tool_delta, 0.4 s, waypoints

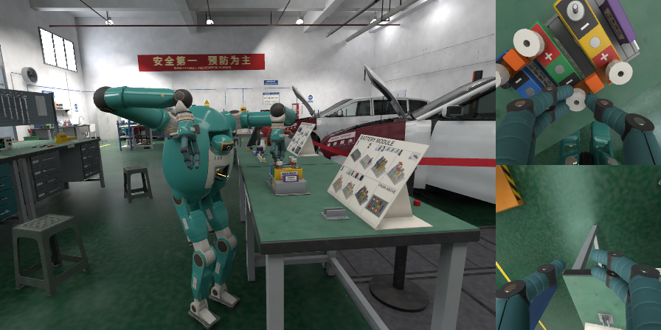R -200 172 920, 13 95 -29, 12 28 95, 31, tips 0 -25 146, 12 24 147, -12 24 147. L 140 231 1317, -1 100 0, -58 0 -81, 15, tips 0 16 145, 12 -14 146, -12 -18 147. Base. Camera 378, 0 19 98, 100 3 0

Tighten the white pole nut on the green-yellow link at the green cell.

R500500500500500500499t500500500i500500500m500501500 L497500499500500594485t500477488i500516492m500522491 B500500500
